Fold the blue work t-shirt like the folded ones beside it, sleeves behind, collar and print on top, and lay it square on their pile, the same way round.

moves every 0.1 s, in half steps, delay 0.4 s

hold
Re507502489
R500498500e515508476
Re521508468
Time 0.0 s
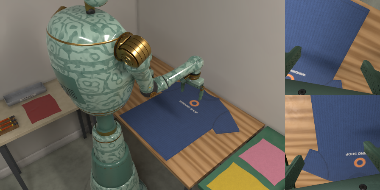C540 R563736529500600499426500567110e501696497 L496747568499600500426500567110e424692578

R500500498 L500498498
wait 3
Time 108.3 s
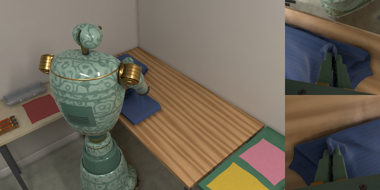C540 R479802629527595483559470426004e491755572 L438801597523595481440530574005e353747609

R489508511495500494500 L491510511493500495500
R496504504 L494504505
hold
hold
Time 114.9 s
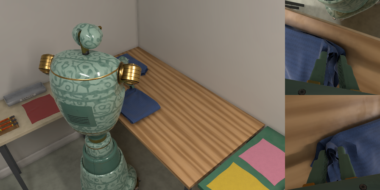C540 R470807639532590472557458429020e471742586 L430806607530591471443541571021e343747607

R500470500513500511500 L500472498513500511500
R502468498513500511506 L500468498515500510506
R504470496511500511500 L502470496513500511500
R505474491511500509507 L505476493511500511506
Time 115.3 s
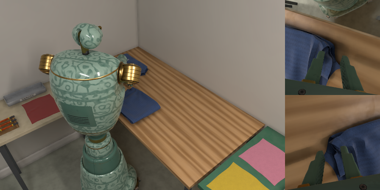C540 R467805643528593478558465427030e469741587 L426804611526593476442535573030e342744609

R509478487511500509500e538524476 L511480489511500511500
R512482483511500509500 L512480485511500511503
R514486482509500507500 L512484483511500509500
R511490487507500505500 L509490487507500505500
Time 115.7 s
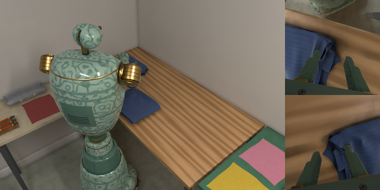C540 R467798643521597487561477424043e476748581 L427798611519597486439523576044e344740613

R503494494 L505496491
R502498496500500502503
R500500498
L500498500502500500500
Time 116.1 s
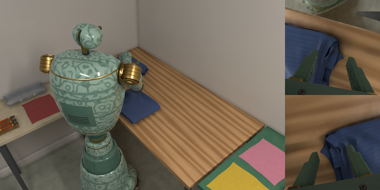C540 R469794640515599496562487422050e483753575 L429794608511599494438512577053e351738616

hold
R500498500
hold
hold
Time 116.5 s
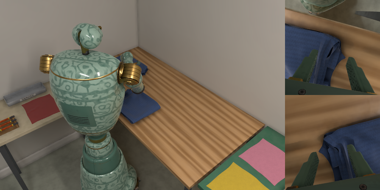C540 R470794639513599497562490422053e485755574 L430794607511599495438511578053e352738616

R502506502 L500506498
R502514504500500500497 L500514498498500500497
R504522504498500500500 L498522498
R504526504498500502500 L498526500
R504528504 L500528500
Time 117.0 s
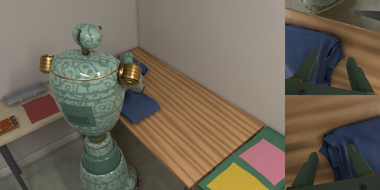C540 R470794639513599497562490422053e485754574 L430794607511599496438510578053e352738616

R504530502 L500530498
R502530500498500500500 L500530498500502500500
R500530500 L500530498
R502528500 L502530498
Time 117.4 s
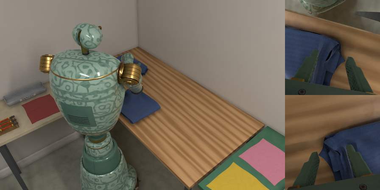C540 R471798640512599496562489422050e482755574 L429798607510599495438511577050e352740615

R502530498 L502530496
R502530498 L502530496
R500530498 L500528498
R500524500 L500522500
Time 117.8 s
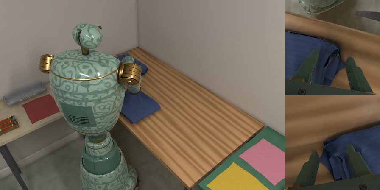C540 R471805641511599494562488423050e478755573 L429805607510599494438511578050e352743613

R500516500e502500498 L500516500
R500508500502500502500
hold
hold
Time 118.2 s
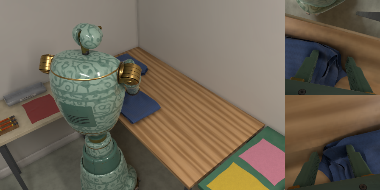C540 R472811640511599494562488423050e476756572 L430811606510599494438511578050e353746610

hold
R502506498500500500493 L502506498500498502494
R504506496500500500487 L502506498500498502488
R504506496 L502506498502500502500
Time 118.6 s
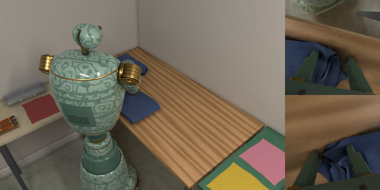C540 R472813641511599495562489423050e476756572 L430813606511599494439511578050e353746609

R502508496500500502492 L500508500502500502492
R503508494 L502508498
R503508494500500502495 L500508498500500502494
R503508494 L502508498
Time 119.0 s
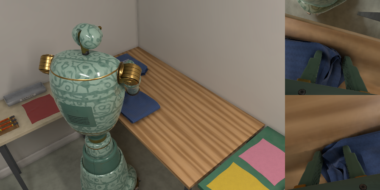C540 R472813640512599495562488423038e476756572 L430813606511599494438511578039e353747609

R504508496500500500493 L500508498500500502494
R505508493 L500508498
R505510493500500500494 L502510498502500502493
R505510493 L502510496
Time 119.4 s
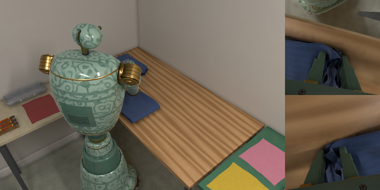C540 R473813639511599495562489423026e477757571 L431813605511599494438512578026e354747609

R505510493500500500494 L502510496500498502493
R505510493 L502510496
R505510493500500500495 L502510496500500502494
R507510493 L503510494
